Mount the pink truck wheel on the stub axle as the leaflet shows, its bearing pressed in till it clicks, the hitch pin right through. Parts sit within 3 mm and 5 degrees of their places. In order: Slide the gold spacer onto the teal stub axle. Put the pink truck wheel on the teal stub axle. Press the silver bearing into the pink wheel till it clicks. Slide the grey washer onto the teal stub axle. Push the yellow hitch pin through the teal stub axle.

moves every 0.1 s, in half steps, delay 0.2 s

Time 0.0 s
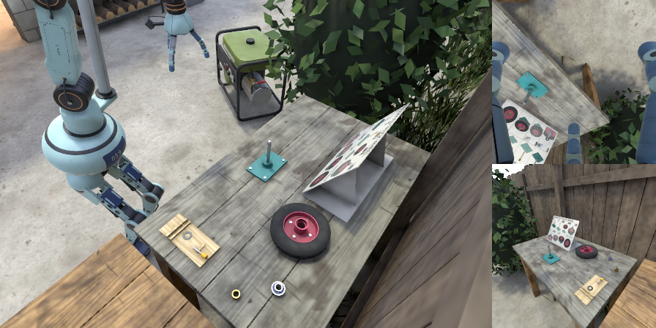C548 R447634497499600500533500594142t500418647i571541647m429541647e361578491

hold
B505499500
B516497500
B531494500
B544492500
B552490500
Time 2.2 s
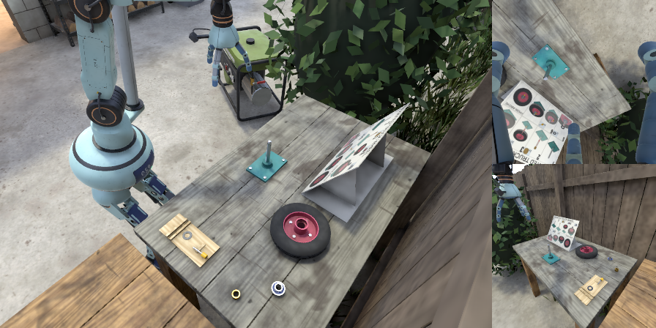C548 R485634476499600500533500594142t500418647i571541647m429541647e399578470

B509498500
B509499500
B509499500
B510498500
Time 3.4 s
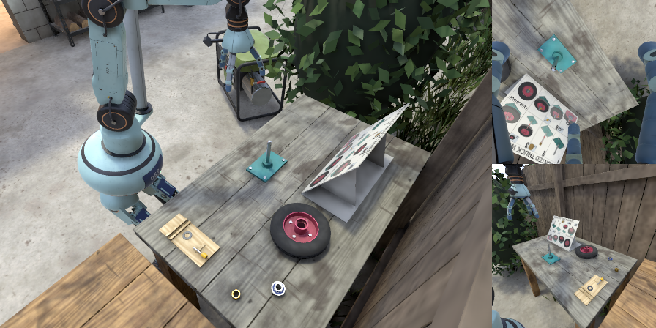C548 R495634470499600500533500594142t500418647i571541647m429541647e409578464

B510498500
B509498500
B508498500
B508499500
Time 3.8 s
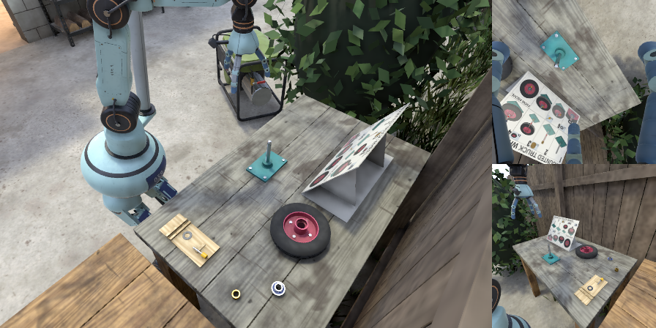C548 R499634467499600500533500594142t500418647i571541647m429541647e413578462

B508499500
B507499500
B505499500
B505499500
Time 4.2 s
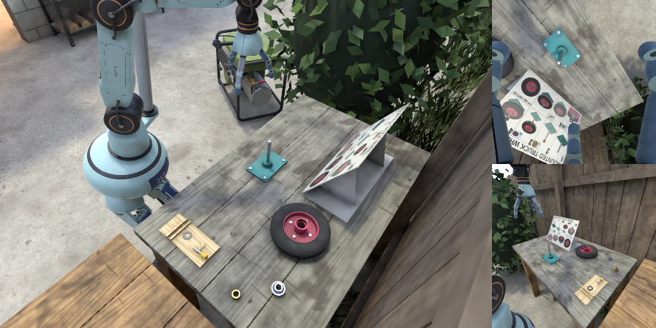C548 R503634466499600500533500594142t500418647i571541647m429541647e417578460

B504499500
B503499500
B502499500
hold
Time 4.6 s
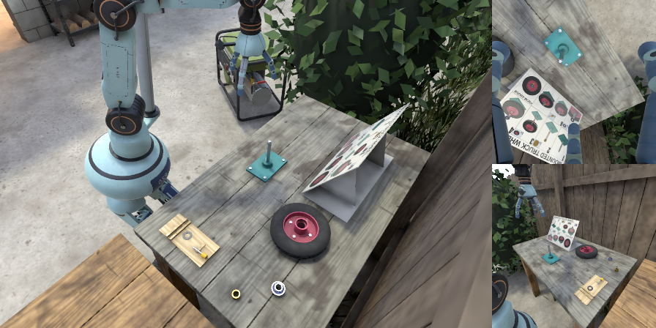C548 R504634465499600500533500594142t500418647i571541647m429541647e419578459

B501500500
hold
hold
hold
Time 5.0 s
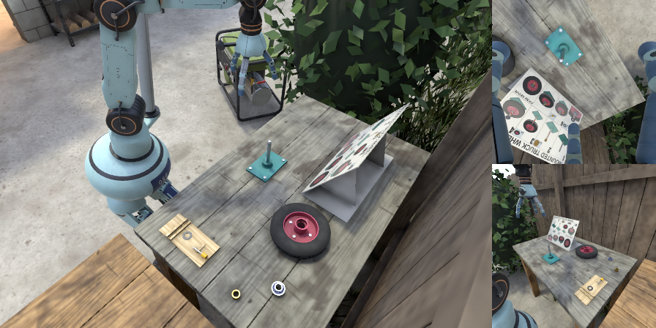C548 R505634464499600500533500594142t500418647i571541647m429541647e419578458

hold
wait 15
R498492479t500511500i491495500m509495500
R497484455500502500500t500512500i490494500m510494500
R494492427500504500500t500510499i491495499m509495499
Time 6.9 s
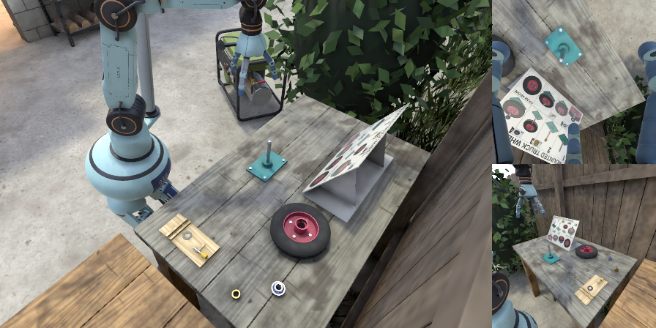C548 R505634464499600500533500594142t500418647i571541647m429541647e419578458

R492508405500506500500t500507499i491495499m509495499
R492518394t500506500i490494500m510494500
R493524393497506500500t500505500i489494500m511494500
R493528395497506500500t500506500i489494500m511494500
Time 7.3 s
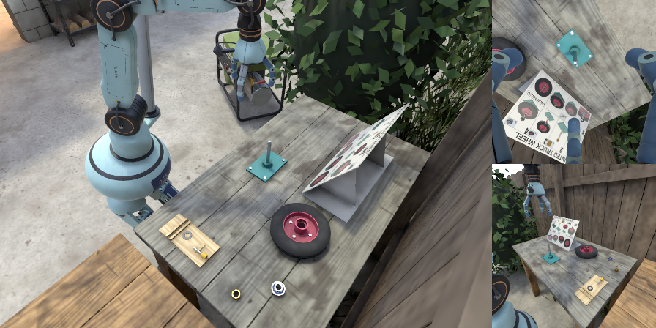C548 R504633450499600501535499594119t500432646i558534647m442534647e418578457

R492532397497504500500t500507500i490494500m510494500
R492536397497506500500t500508500i490494500m510494500
R492538397497506500500t500509500i490494500m510494500
R492540397497506500500t500509500i490494500m510494500
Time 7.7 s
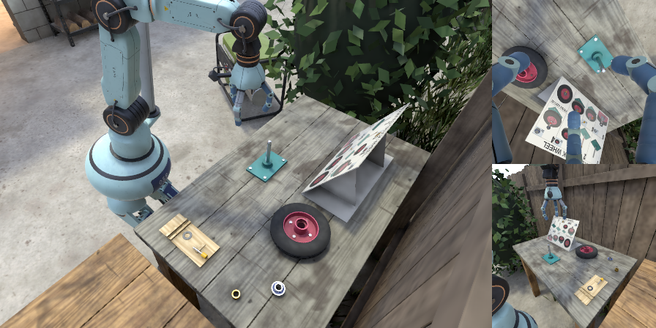C548 R502638426500600501539499592093t500440646i545526647m455526647e421579455

R493542398t500509500i490494500m510494500
R493544401497504500500t500511500i496498500m504498500
R493546401497506500500t500512500i496497500m505498500
R492550400497506500500t500512500i497498500m503498500
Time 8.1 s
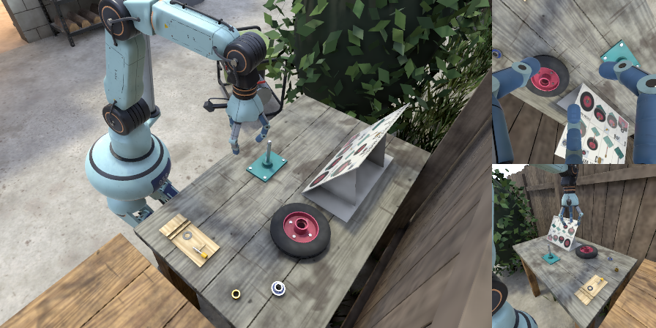C548 R500647404500600501543499591067t500451647i533519647m467519647e427581449

R492552402499506501500t500503499i493496498m506496498
R493556404t500513496i479488492m520488492
R493558404499504499500t500505499i495497499m505497499
R495558408499506499500t500515496i487493495m513493495
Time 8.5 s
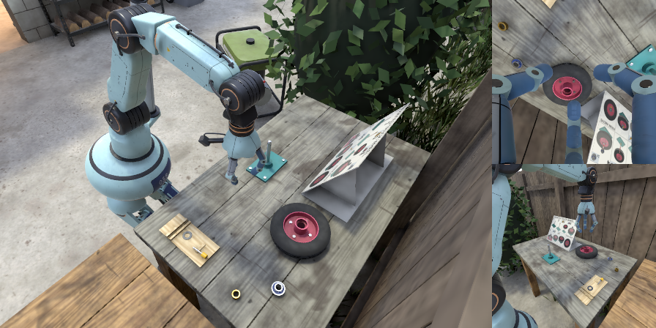C548 R499657383499600501546500589050t500465646i528516646m472516646e434586439

R493562410497506500500t500496502i511507504m489506504
R495566414497504500500
R493570412497504500500
R493572418499504499500
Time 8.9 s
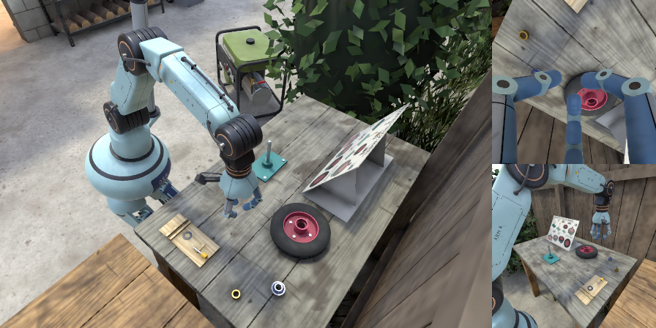C548 R497670363500600501550499587026t500475644i516510643m483510643e440594426

R495578422499504499500
R495580431
R496586435497504500500
R495594442
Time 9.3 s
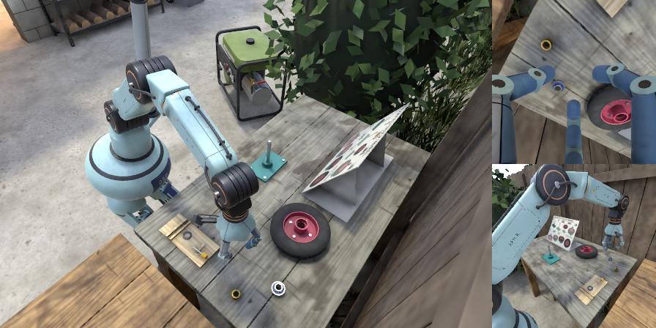C548 R496686344500600501552499585048t500467646i528516646m472516646e445606412

R497598452499502499500
R497594466
R500580480
R501556490
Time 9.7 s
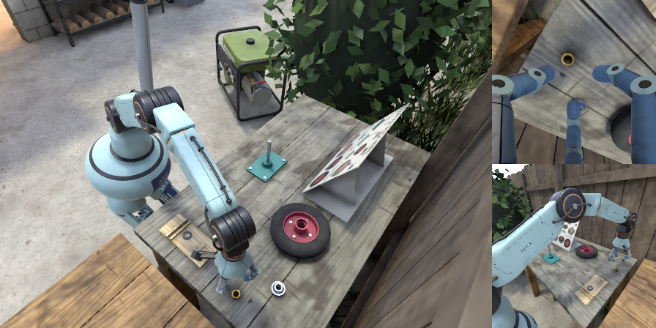C548 R495706332500600501554500584049t500467646i528516646m472516646e448620400

R500536497
R500516500
hold
R501500501
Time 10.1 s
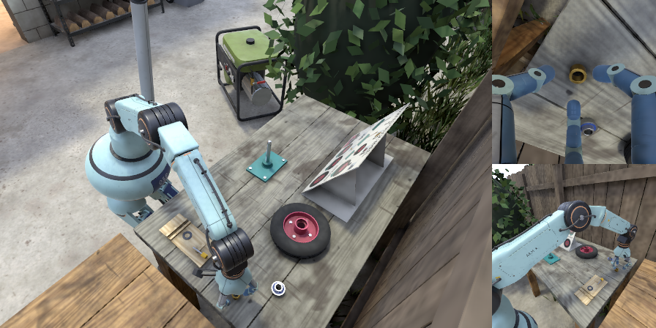C548 R495719329500600500554500584049t500467646i528516646m472516646e450627396

hold
R501502501t500504500i496497500m504498500
R506510506
R510518507t500504500i496497500m504498500
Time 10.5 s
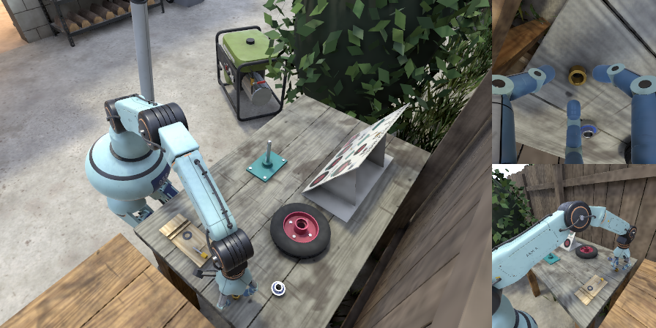C548 R495719329500600500554500584049t500467646i528516646m472516646e450627397

R509522506t500504500i496498500m504498500
R503524503t500504500i496498500m504498500
R500522500t500504500
R499518499t500503499i495497498m505498498
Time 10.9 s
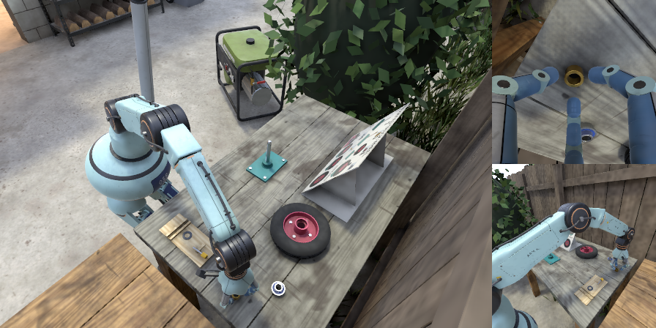C548 R497723330500600500554500584038t500472646i523513647m476513646e451629397

R499512499t500501500i499500500m501500500
R500508500t500503499i495497498m505497498
Rt500508497i490494495m510494495
Rt500501500i498499500m502499500
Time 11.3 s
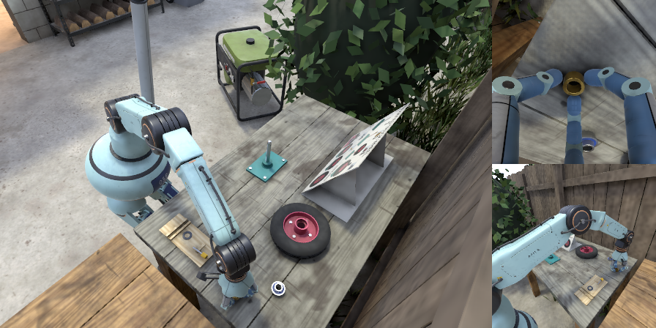C548 R497727330500600500554500584029t500477646i519511646m481512646e452630396

Rt500497501i504502502m496502502
Rt500502500i498499500m502499500
Rt500508497i490494495m510494495
Rt500512496i485492493m514492493
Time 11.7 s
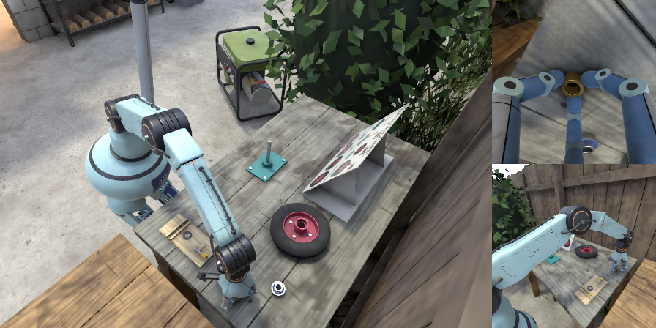C548 R497727330500600500554500584024t500478645i517509645m483510645e452630396

Rt500510496
Rt500510496m512493494
hold
hold
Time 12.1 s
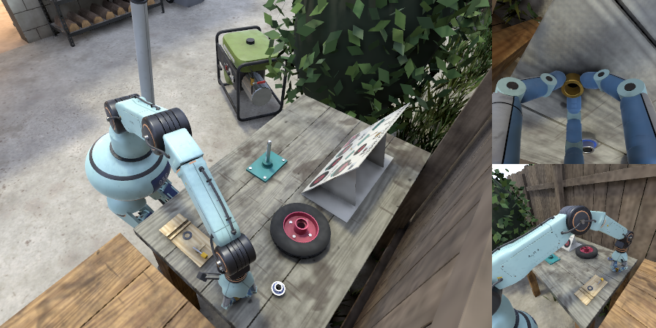C548 R497727330500600500554500584019t500481645i514508645m485509644e452630396

R500470503i488493494
R502440510
R505422527
R510416547
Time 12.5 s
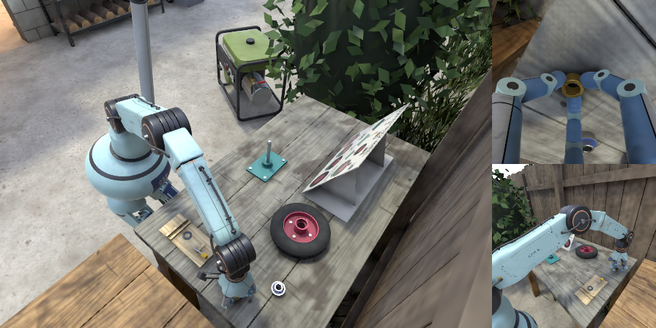C548 R497725330500600500554500584019t500481645i514508645m485509645e451629396

R515422565
R518430576
R519440583
R521448587
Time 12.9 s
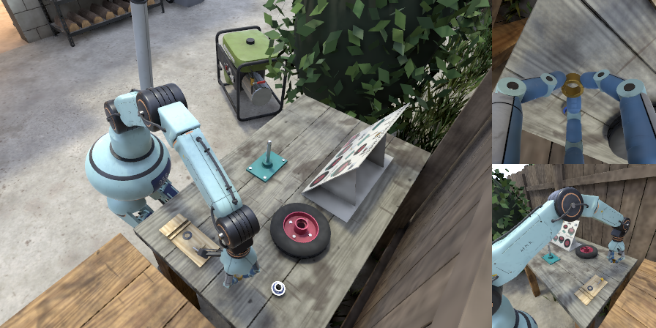C548 R499708339500600499554500584019t500481645i514508645m485509645e450616405

R521456593
R521460596
R521464596
R522468597
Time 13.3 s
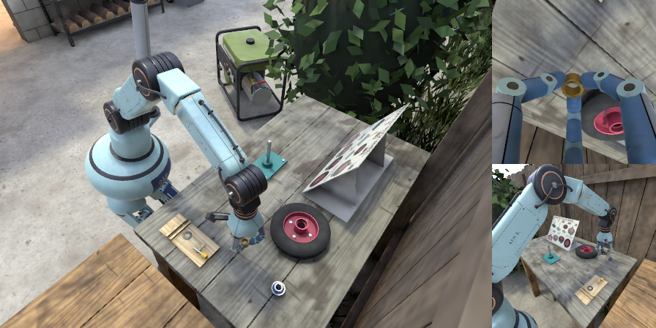C548 R503696359500600499554500584019t500481645i514508645m485509645e448603419

R524472599
R522474600i488492493
R522476600
R522480600
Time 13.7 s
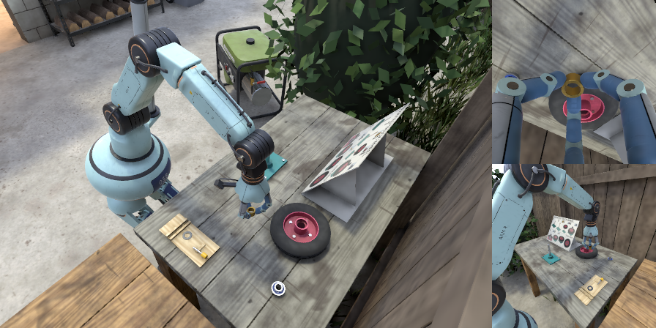C548 R507689380500600499554501584019t500481645i514508645m485509645e445594431

R524482602
R522482600503500500500
R522484600
R521488602
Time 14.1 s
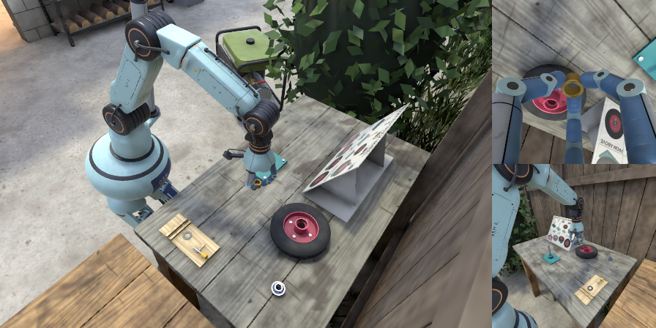C548 R512684402500600499554501584019t500481645i514508645m485509645e442589442

R522490600
R524494602
R524496604
R524498604
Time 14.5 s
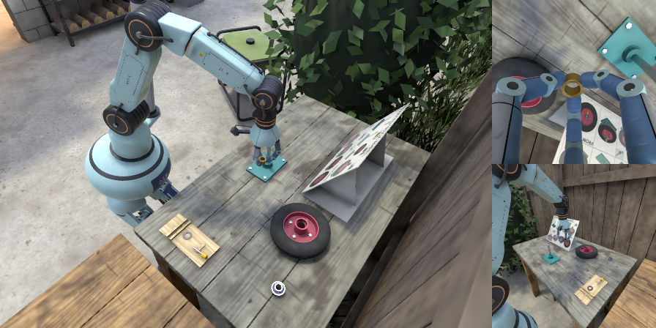C548 R517681424500600499554501584019t500481645i514508645m485509645e440587449

R522502600
R519508592
R515516571
R512520548
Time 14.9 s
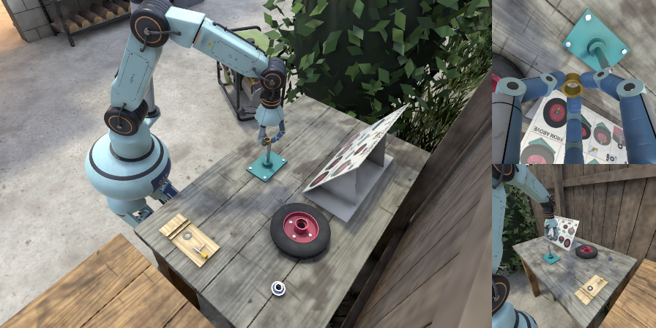C548 R521681447500600499554501584019t500481645i514508645m485509645e442587455

R506512523
hold
hold
hold
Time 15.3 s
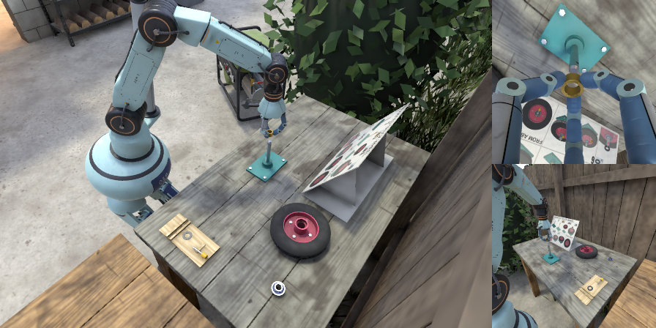C548 R524684458500600499554501584019t500481645i514508645m485509645e444588458

R501526499
R503548500
R503542500
R503524500
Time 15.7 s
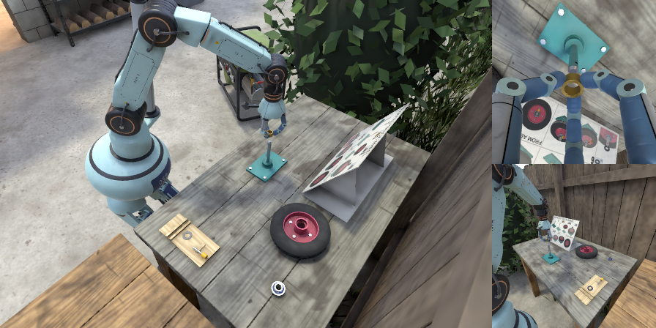C548 R524687458500600500554500584019t500481645i514508645m485509644e445588458

R500518500
R500520500
R500528500
R499536499
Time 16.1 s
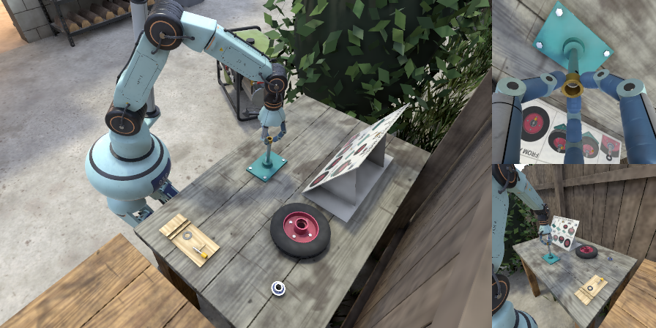C548 R524693458500600500554500584019t500481645i514508645m485509644e448590458

R499550499
R497566500
R500572500
R500568500
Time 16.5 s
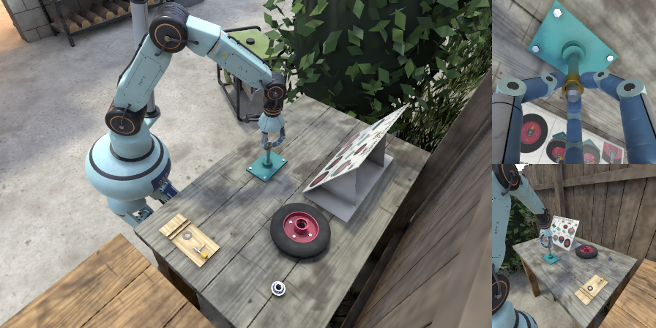C548 R524702458500600500554500584019t500481645i514508645m485509645e452592457

R499550499
R499530499
R500512500
R499508501t500507497i491494495m509495496
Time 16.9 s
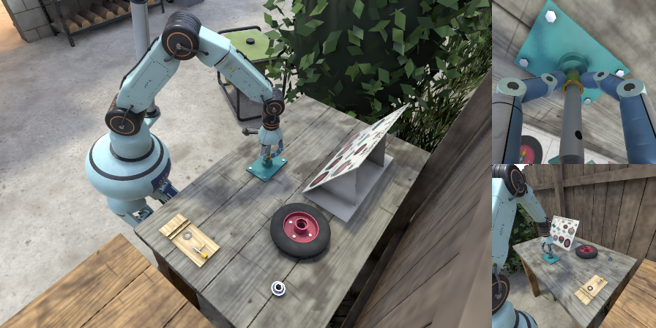C548 R524716458500600500554500584019t500481645i514508645m485509645e458597457

Rt500503499i497498499m503498499
Rt500499500i501501500m499500500
Rt500497500i503501500m498501500
hold
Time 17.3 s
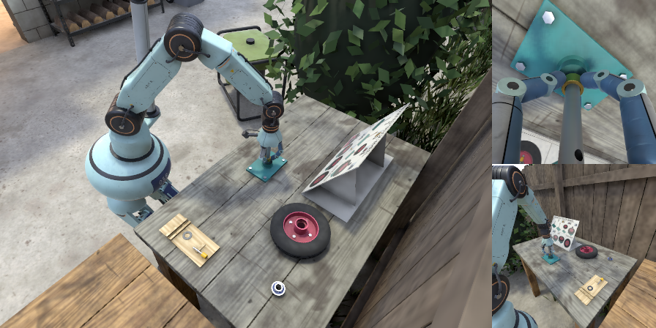C548 R524718458500600500554500584020t500481645i514509645m484509645e459598457

hold
Rt500501500
Rt500501500i501501500m499501500
hold
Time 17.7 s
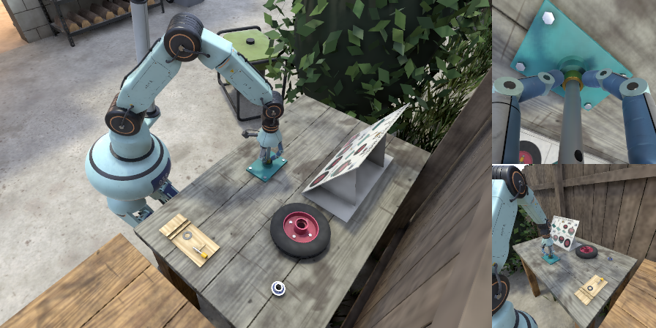C548 R524718458500600500554500584025t500478645i517510645m482510645e459598457

Rt500498500i502501500m499501500
Rt500497501i503502501m498501501
R500494500m498501501
R500470500m498501501
R500442500i501501501
R500418500t500499500
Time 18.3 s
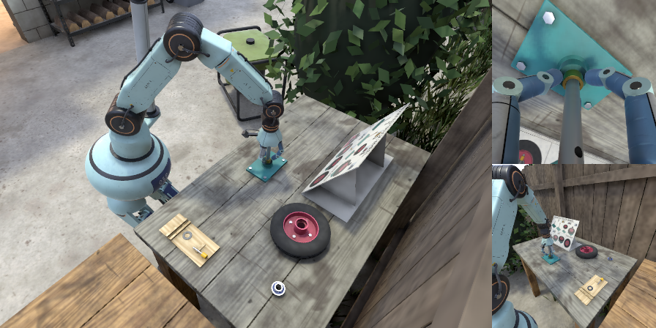C548 R524716458500600500554500584030t500476646i520512646m480512646e459598457

R501404499t500493500i506503500m494503500
R501408493t500486500i512507500m487507500
R505424483
R514444455
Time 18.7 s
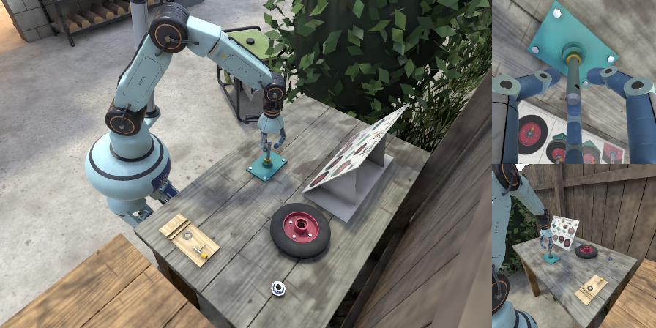C548 R524698458500600500554500584039t500472646i523514646m477513646e451592458

R522466426
R527482406
R529496399i501500500
R530504395
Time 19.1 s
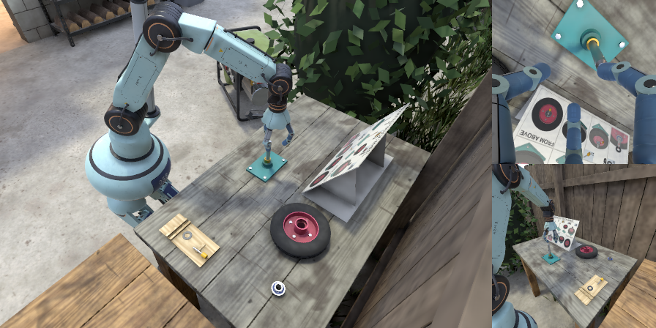C548 R528687446500600500554500584060t500462646i533519647m467519647e448590455

R531510396
R529516399
R529520396
R529524399
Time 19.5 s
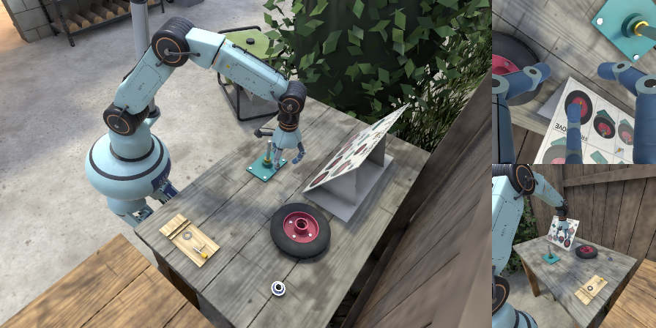C548 R535688423500600501554500584060t500462646i533519647m467519646e455596447

R529528402
R530534404
R529540405
R526546411
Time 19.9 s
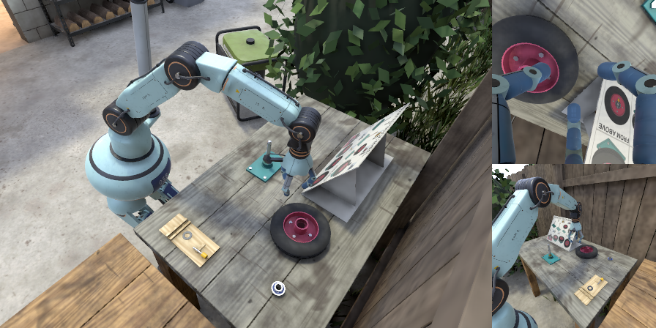C548 R541694401499600501554500584060t500462646i533519647m467519646e464607436

R523550422
R515548448
R508542472
R504524490
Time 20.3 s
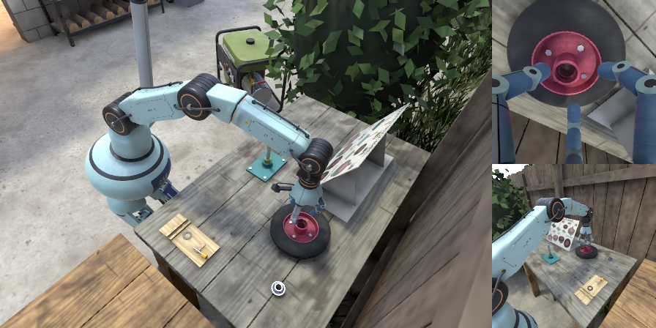C548 R547704383499600501554500584060t500462646i533519647m467519646e471624425

hold
hold
hold
R504512504t500503500i495498499m504498499
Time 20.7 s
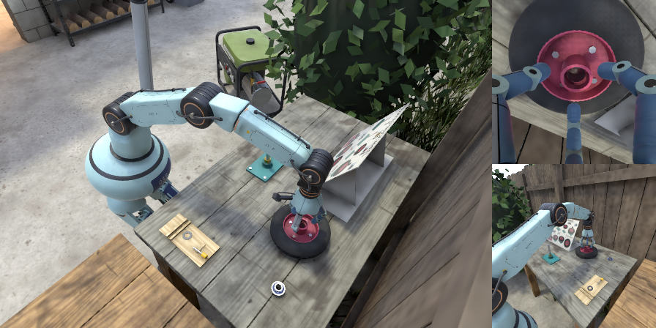C548 R547708381500600500554500584060t500462646i533519647m467519646e473629422

R509526506t500514496i481489494m518490494
R507534504t500505499i493496499m507496499
R501534501t500516495i481489493m519489493
R499530501t500494502i509505503m492505503
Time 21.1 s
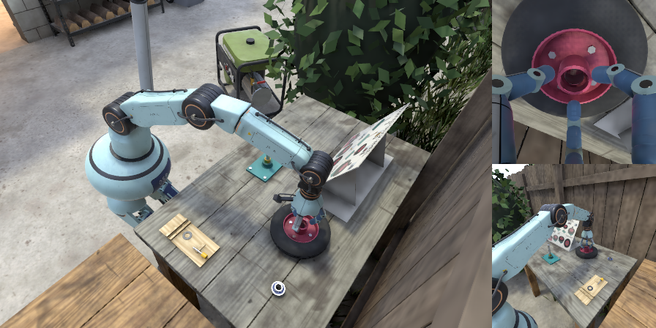C548 R549712381500600500554500584039t500471644i523513644m476514644e474631422

R499536499t500492503i511507505m491506504
R500540497t500489504i513509506m488508505
R501526499t500502500i497499500m503499500
R500502500t500520493i474485489m525485489
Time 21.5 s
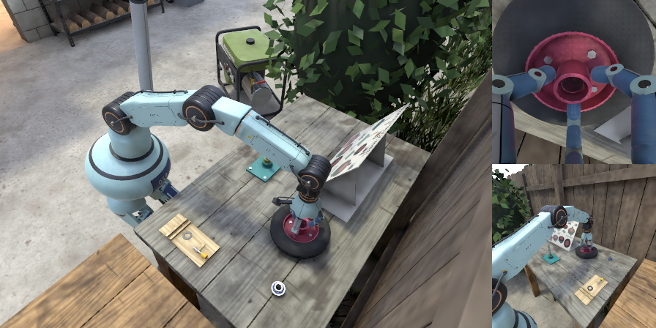C548 R548718382500600500554500584050t500467646i529516646m471516646e475632422

Rt500505499i495497499m505497499
Rt500499501i499499500m501499500
Rt500513496i483490492m518490492
Rt500526488i467481479m533481480
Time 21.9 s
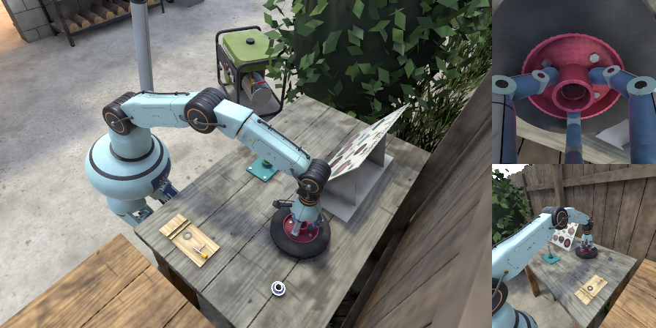C548 R549719382500600500554500584041t500471646i524514646m475514646e475634422

Rt500531482i462477471m538478471
Rt500530483m538479472
hold
Ri463477472
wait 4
R499498501
hold
hold
R497484500
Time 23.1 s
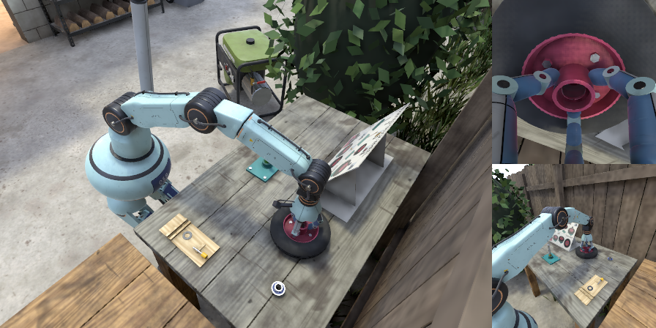C548 R549719382500600500554500584036t500474645i522514645m477513645e475634422

R497468503
R497442509
R495418517
R486406534
R477404553
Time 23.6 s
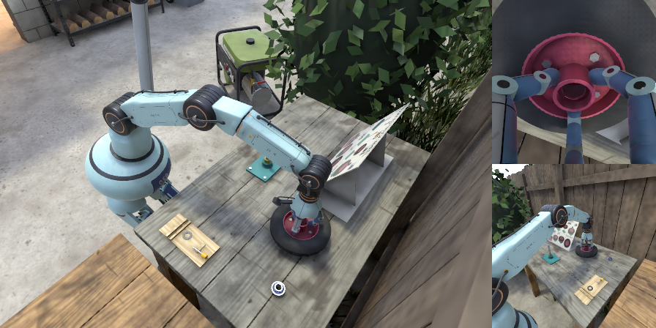C548 R548714382500600500554500584036t500474645i522514645m478513645e474630423

R465416567
R461426574
R458438582
R456444588
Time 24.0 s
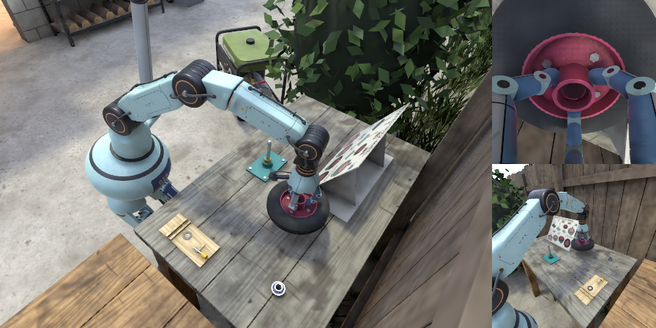C548 R543695393500600500554500584036t500474645i522514645m478513645e467614430

R459452591
R463456595
R469462601
R474468604
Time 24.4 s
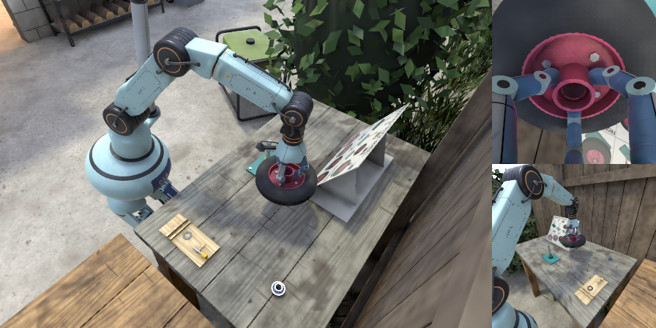C548 R534684411501600499554500584036t500474645i522514645m478513645e456598441

R480474603
R484478605
R486484606
R485490601
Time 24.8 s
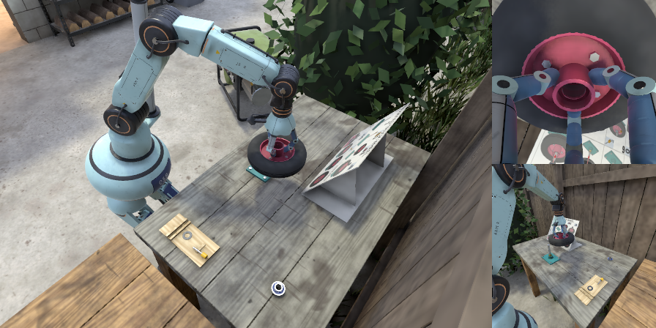C548 R528678434500600499554500584036t500474645i522514645m478513645e447590451

R488502578
R491508552
R495506526
R499498507
